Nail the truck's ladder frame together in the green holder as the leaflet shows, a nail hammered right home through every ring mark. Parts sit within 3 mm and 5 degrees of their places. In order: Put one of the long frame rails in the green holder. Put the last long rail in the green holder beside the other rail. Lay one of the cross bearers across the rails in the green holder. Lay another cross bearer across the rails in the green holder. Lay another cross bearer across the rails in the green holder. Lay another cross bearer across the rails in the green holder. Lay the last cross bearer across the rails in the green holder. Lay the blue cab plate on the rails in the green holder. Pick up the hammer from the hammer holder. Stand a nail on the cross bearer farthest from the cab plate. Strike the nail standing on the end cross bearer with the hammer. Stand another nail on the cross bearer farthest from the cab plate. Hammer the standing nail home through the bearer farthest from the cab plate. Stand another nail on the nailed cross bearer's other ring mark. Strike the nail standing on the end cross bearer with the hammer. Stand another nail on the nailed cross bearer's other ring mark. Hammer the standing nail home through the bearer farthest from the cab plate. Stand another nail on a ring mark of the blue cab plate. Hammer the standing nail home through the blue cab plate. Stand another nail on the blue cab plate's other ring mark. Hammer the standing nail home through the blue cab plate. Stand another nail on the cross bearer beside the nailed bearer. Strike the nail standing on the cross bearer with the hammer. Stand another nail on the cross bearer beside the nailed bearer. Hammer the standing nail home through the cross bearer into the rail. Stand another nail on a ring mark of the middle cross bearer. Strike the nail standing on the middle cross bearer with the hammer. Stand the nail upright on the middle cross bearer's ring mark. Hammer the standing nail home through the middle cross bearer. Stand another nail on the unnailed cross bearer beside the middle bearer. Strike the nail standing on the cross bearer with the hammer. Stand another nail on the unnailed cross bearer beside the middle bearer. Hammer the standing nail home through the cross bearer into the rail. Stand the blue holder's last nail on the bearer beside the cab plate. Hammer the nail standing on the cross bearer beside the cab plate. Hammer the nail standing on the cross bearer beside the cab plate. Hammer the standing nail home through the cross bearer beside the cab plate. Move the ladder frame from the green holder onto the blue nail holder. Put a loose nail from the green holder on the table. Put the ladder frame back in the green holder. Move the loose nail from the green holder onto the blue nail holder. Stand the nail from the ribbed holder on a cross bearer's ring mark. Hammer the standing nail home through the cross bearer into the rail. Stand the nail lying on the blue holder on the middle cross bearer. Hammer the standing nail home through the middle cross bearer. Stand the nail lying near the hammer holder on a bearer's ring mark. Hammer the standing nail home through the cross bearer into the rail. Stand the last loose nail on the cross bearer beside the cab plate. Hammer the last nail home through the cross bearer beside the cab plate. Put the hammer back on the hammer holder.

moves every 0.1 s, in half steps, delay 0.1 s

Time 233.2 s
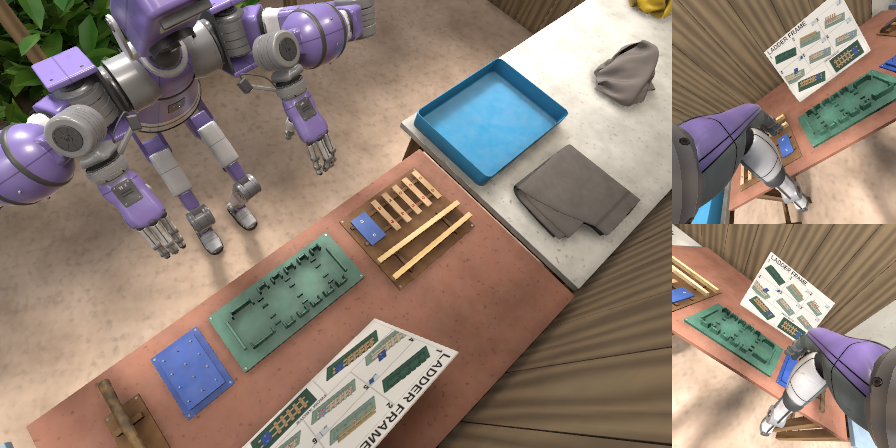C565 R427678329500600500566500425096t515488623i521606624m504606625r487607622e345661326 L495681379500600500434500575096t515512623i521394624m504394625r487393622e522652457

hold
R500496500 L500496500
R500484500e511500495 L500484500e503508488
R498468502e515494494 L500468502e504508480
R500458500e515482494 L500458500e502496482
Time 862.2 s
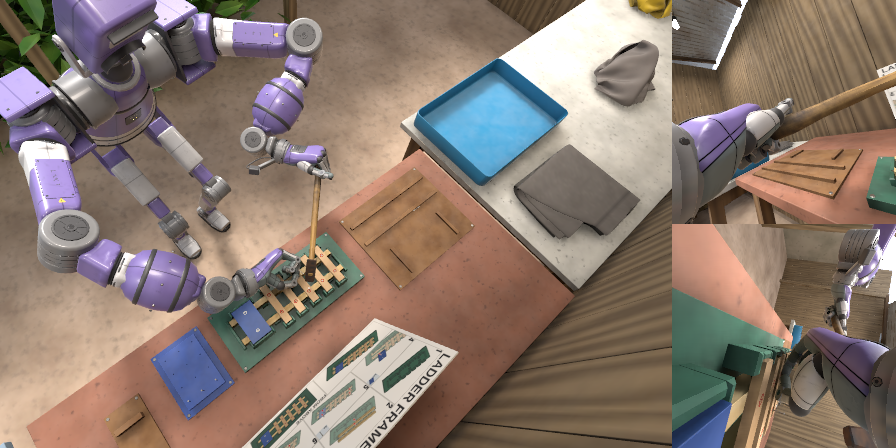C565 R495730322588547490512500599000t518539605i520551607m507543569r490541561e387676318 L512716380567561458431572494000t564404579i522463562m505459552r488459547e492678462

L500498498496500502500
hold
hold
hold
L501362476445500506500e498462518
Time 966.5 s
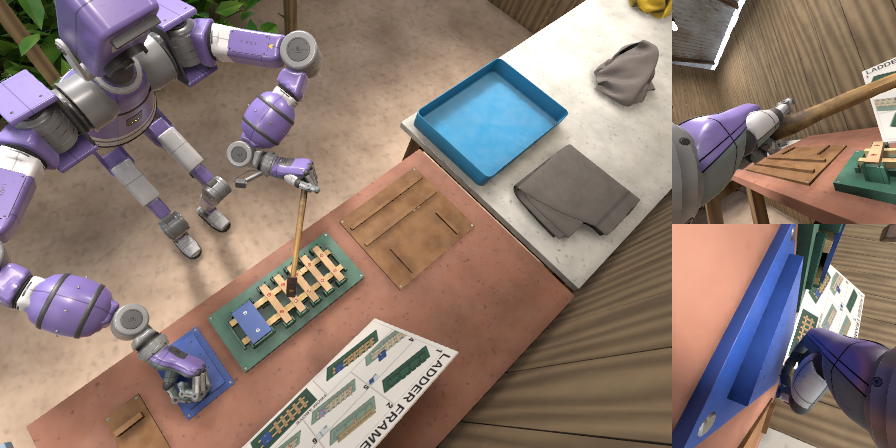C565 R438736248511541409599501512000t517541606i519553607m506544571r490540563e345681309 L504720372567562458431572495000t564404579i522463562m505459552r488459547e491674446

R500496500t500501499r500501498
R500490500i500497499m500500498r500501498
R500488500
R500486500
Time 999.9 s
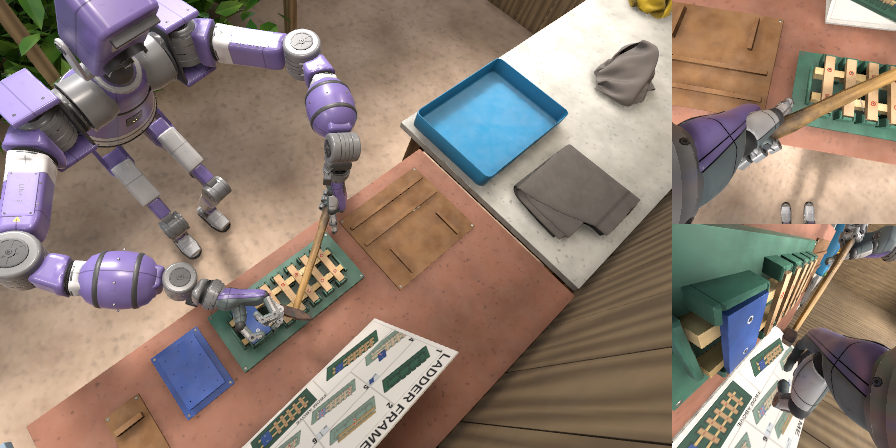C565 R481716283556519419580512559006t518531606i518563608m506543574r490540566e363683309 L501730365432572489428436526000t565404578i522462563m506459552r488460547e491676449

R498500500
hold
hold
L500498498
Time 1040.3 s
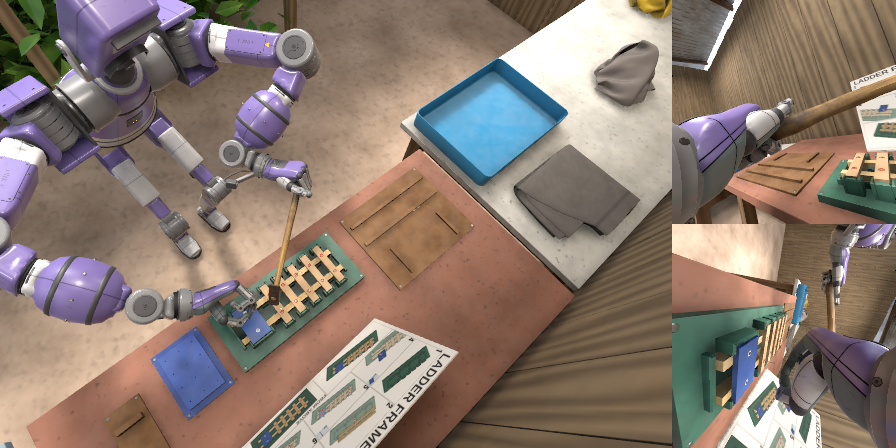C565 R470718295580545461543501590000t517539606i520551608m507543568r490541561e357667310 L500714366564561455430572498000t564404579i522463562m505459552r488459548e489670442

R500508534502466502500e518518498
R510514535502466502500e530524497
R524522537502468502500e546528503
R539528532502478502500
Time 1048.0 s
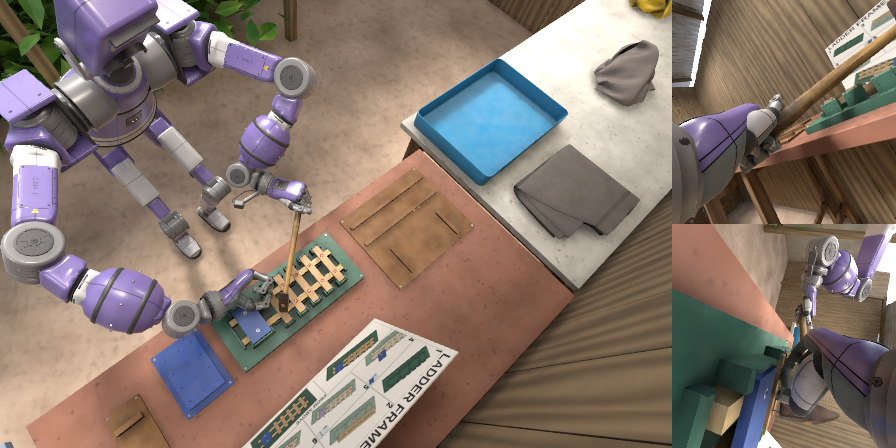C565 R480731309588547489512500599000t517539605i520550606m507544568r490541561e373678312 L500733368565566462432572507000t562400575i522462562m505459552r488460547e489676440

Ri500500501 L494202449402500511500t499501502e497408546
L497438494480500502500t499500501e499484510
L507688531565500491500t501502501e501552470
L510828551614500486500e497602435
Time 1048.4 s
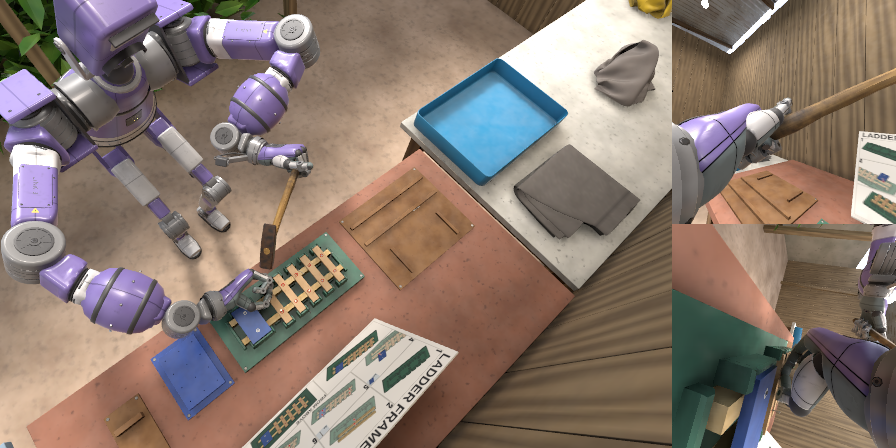C565 R480730309588547489512500599000t517539605i520551607m507544568r490541561e373678312 L499701362563552443429568484000t562402577i522462561m505459552r488459547e489670442

L505786547600502487500e484608426
L498556514518500498500e497524488
L496330479446498512500e512432554
Re500504500 L497200451408498514500e507388565
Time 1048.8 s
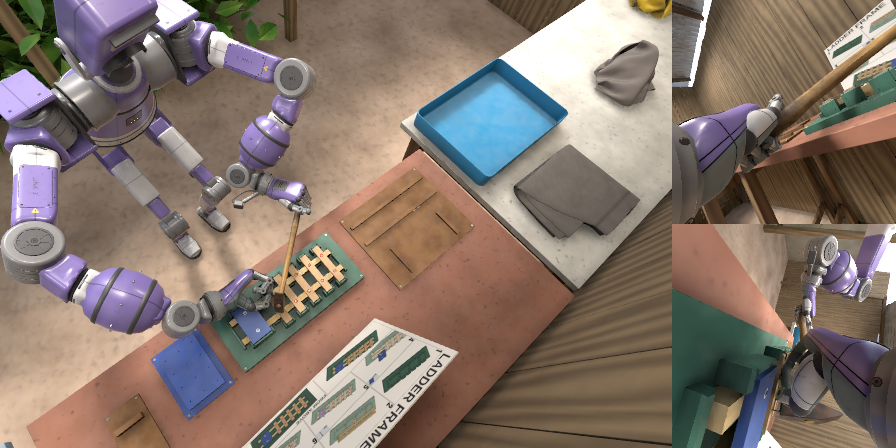C565 R480730309588547489512500599000t517539605i520551606m507544568r490541561e373678312 L500733368565565462432573507000t561400574i522462562m505459552r488460548e489676440

L493206451404500512500t500501503e497406546
L499446494484500502500e499482510
L507694531567500491500t501501502e505554474
Ri500499500 L510826551612500486500e497604435
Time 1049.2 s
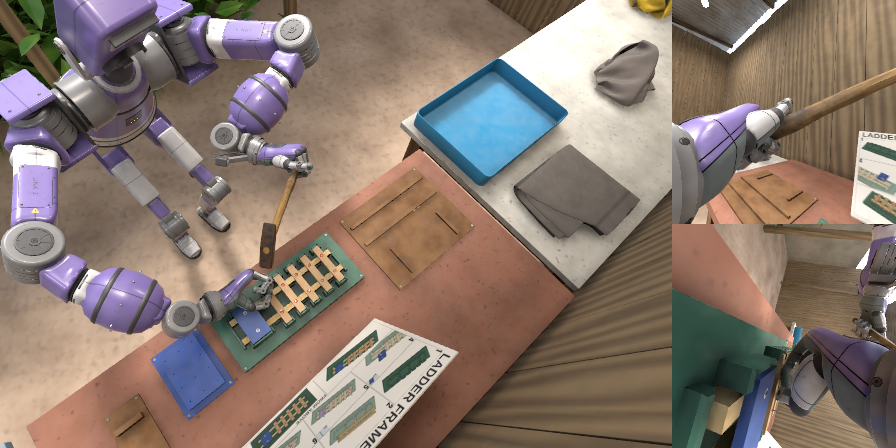C565 R480730309588547489512500599000t517539605i520551607m507544568r490541561e373678312 L499701362563553443428568483000t564402578i522462562m505459552r488459548e489670442

L505790549602502485500e484610426
L499556512520500498500e497524488
L496354483455500511500e511438547
L497336475457500507500e508424541
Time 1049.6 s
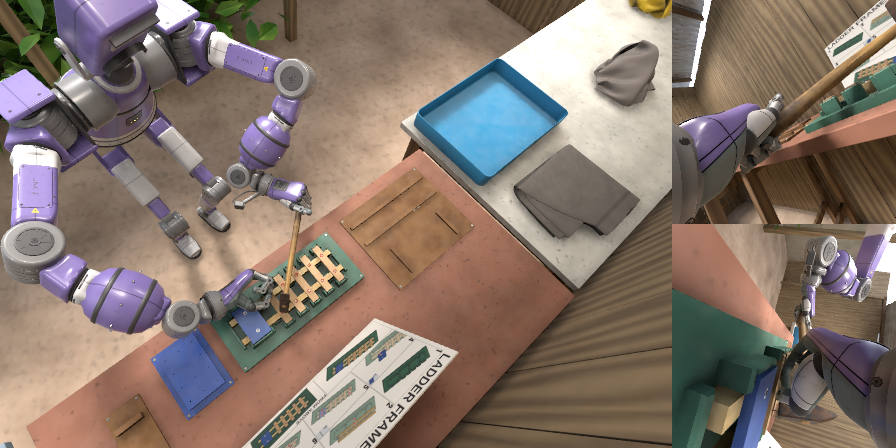C565 R480731309588547489512500599000t517539605i520550606m507544568r490541561e373678312 L500734368565566463431572507000t562400575i522462562m505459552r488460547e489677439

L498422486482502500500t499501502
L500492498500500500500t501502502
L502496498
R498508498 L500474496490500501500
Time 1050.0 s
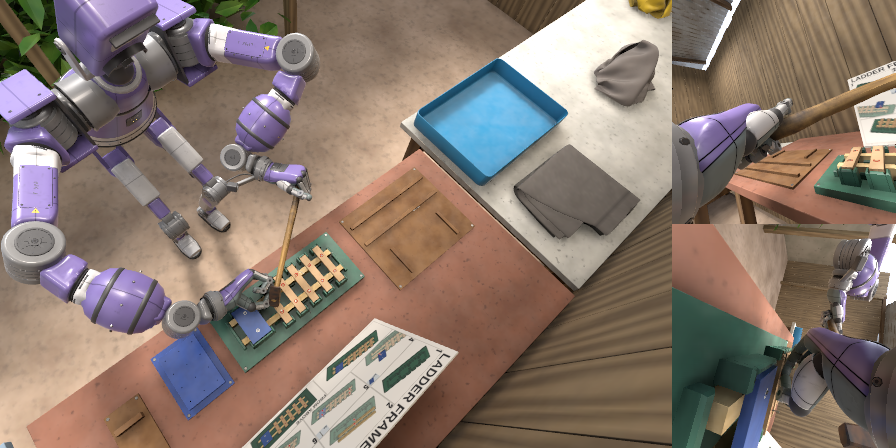C565 R480731309588547490512500599000t517539605i520550606m507544568r490541561e373678312 L500718365564562454430572499000t563403579i522463562m505459552r488459547e489672441

R494492497 L499360476447500506500
R485474494 L496282463418500511500e497442532
R464454484500504498500 L498446496477500504500e495474506
R447450472500510498500i500499499 L502698534565500493500e501552468
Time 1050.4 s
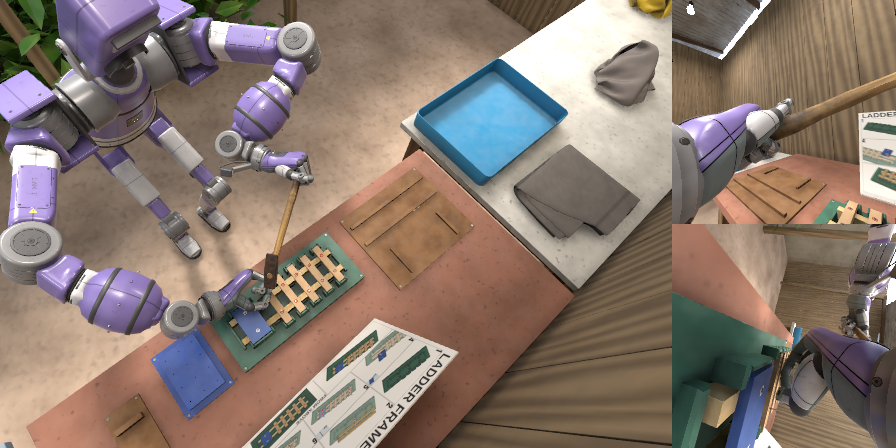C565 R478727308587547489512500599000t517539605i520551607m507544568r490541561e368674311 L499688360563545436428565475000t563403578i522463561m505459552r488459547e489665445

R460464463500522500500 L509828549612500488500e495610431
R480478462498530500500 L505796547602500487500e486614426
R494488467498534498500 L499550512516500498500e497520488
R500492466498536498500 L494332481447500510500e511432549
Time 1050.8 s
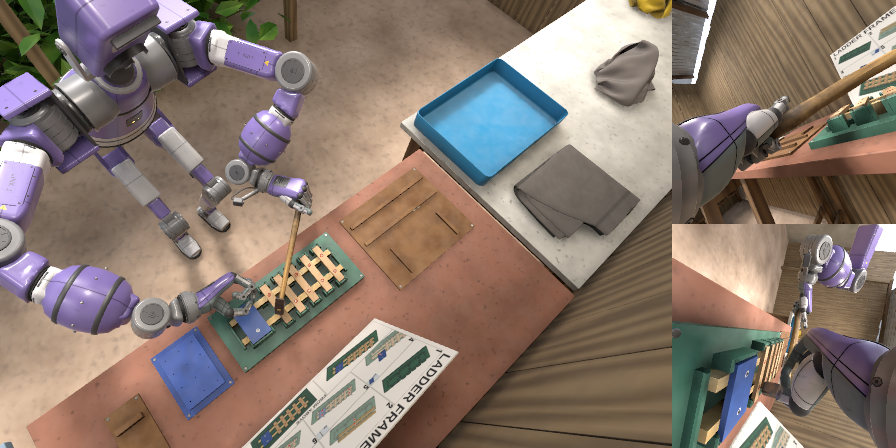C565 R470719300585546474530501596000t517539605i520551607m507544568r490541561e358670310 L500743369567568470433573515000t555394568i523461563m506461555r489464552e488682436

R506492466500536498500e488494501 L495198451408500514500e507386565
R503492468498534498500e490496501 L493210451404500512500t499501502e497408544
R501494468498534498500 L496442496482500502500t500501501e499482510
R506494466498536498500 L504688533567500491500t502502501e501556470
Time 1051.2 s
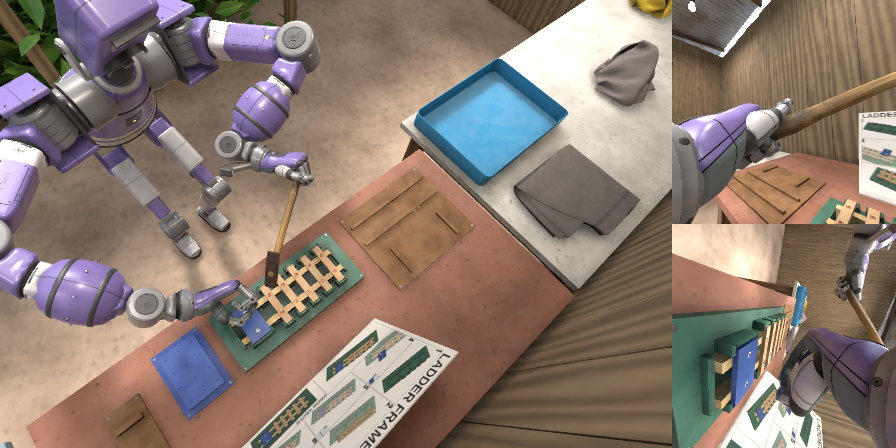C565 R470718292575545452554501584000t517539605i520551607m507544568r490541561e355669310 L499690360562545436428564474000t562402578i522463561m505459552r488459548e489665445

R508496467498536500500 L510826551614500486500e495604433
R508494467498536500500 L507794549604502485500e482608422
R503492468498534498500t500502500 L496558514521502496500e496522483
R503492468498534498500t501502500 L492324479445500510500e512426552
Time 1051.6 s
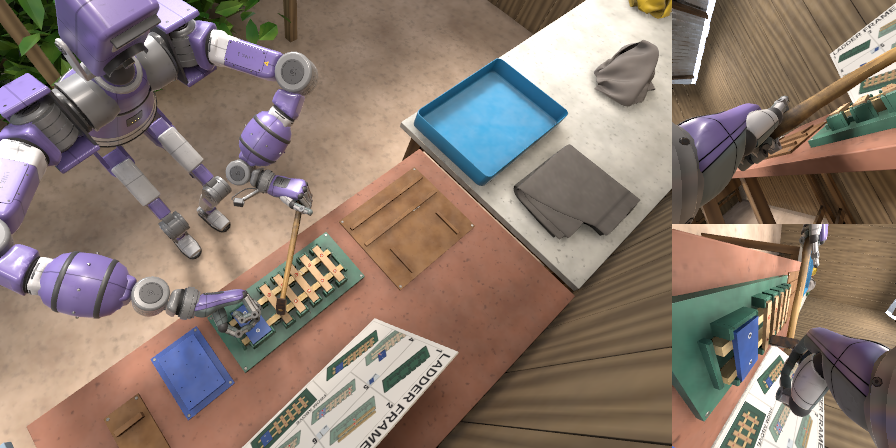C565 R471717284560544433574501567000t517539605i520551607m507544568r490541561e357668310 L501744369567568470433573516000t554393567i523461563m506461555r489465552e488682435

R506492466498536498500i500498500 L496196449408500514500e507386567
R506492466498534498500t501502499 L493206451404500512500t499501502e497410546
R505492468498532498500i500498499 L496442496482500502500t499500501e499482510
R507498471498530500500 L504692533567502491500t501501502e503554474
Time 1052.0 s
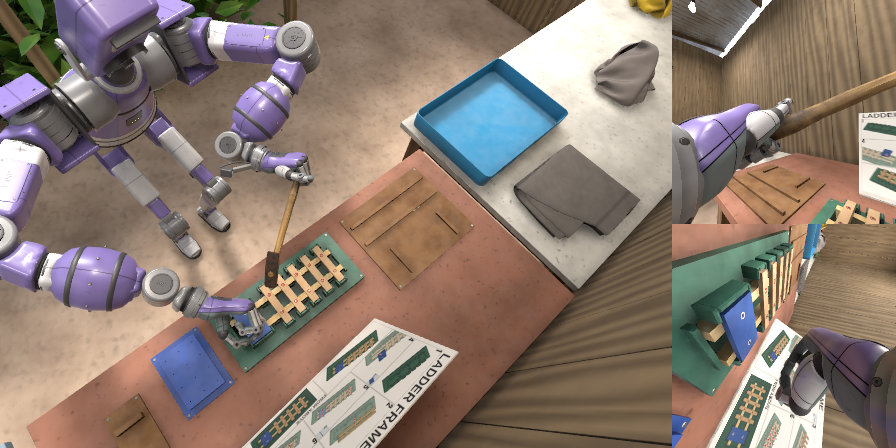C565 R472715276542542420589500546000t517539606i519551608m507544568r490541561e362667311 L499689360562545436428564474000t563403578i522463561m505459552r488459548e489665444

R509500477498524500500 L510828551614502486500e497606437
R506496483498518500500 L507788549602502485500e482610424
R499496492 L496556514520500498500e497524488
L492324479444500512500e512428554
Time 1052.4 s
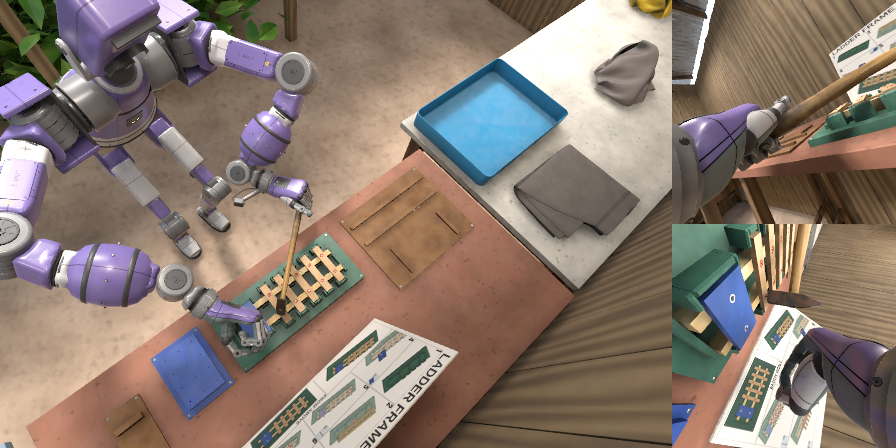C565 R472714271529541413595500531000t517539606i519551607m507544568r490541561e366667311 L501744369567568471433573517000t557394569i523460563m506461554r489465551e488682435

Re502500500 L493194451404500512500e507384565
L492198449400500509500e499402548
L496438496480502502500e500478516
Ri500499499 L504694533567502491500e501556470
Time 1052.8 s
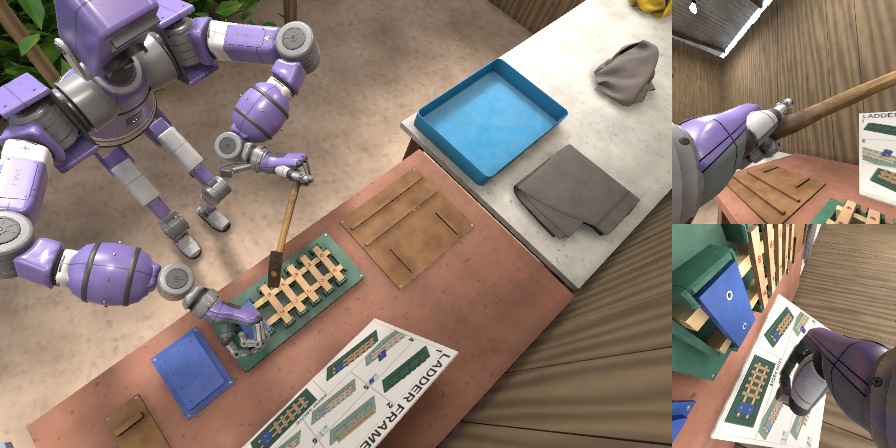C565 R472714271528541413595500531000t517539606i519551607m507544568r490541561e366667311 L499690360563545436428564474000t564403579i522463562m505459552r488459547e489665444

L510824551612500486500e495606433
L505786547600500487500e484610426
L496554514518500498500e497522488
L492326479447500510500t507509509e512430552
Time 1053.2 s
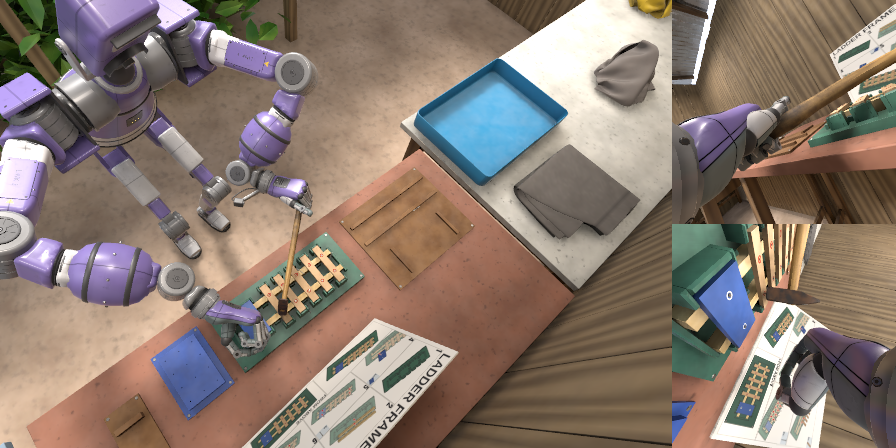C565 R472714271528541413595500531000t517539606i519551607m507544568r490541561e366667311 L501744369567568470433573516000t555394569i523461563m506461554r489465551e488682435

Re502500500 L496192449406500514500e509382569
L493206451402502511500t501502502e499406550
L496436496478502502500t500501501e500476516
L504694535567500491500t501502501e505556474
